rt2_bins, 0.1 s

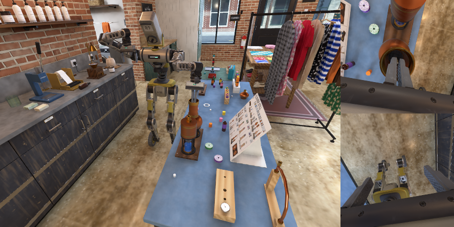R 315 -134 436, 0 0 -100, 0 -100 0, 110. L 619 451 274, 29 -1 -96, -2 -100 0, 5. Base. Camera 1555 589 751, -82 -26 -51, -28 96 -4

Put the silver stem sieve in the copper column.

0 128 128 128 128 128 128 0 128 128 125 128 128 128 255 128 128 128
